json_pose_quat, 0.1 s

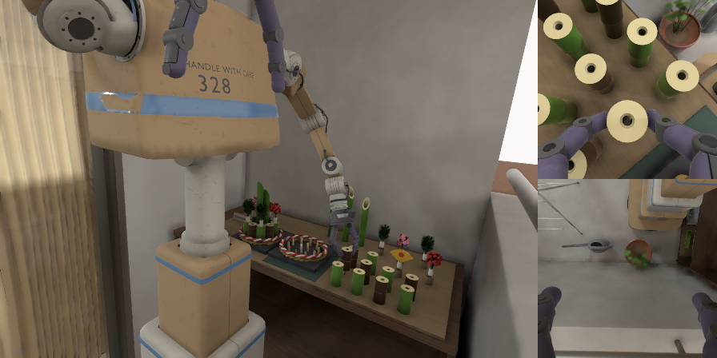R 324 -248 596, 0 0 -100, 0 100 0, 126, tips 0 -74 146, 0 74 147. L 228 444 95, 38 -26 -88, -57 -82 0, 30, tips 0 24 146, 0 -23 146. Base. Camera 533 -480 560, -56 80 -23, 81 59 5
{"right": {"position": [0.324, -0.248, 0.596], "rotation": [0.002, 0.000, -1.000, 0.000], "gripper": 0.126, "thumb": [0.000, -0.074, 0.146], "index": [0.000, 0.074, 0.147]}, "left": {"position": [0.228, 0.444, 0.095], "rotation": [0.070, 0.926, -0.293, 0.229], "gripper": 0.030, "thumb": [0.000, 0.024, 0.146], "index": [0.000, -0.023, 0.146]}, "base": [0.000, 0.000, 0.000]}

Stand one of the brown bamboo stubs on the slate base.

{"right": {"position": [0.324, -0.249, 0.596], "rotation": [0.001, 0.000, -1.000, 0.000]}, "left": {"position": [0.226, 0.445, 0.137], "rotation": [0.072, 0.925, -0.293, 0.230], "gripper": 0.015, "thumb": [0.000, 0.015, 0.144], "index": [0.000, -0.011, 0.142]}}
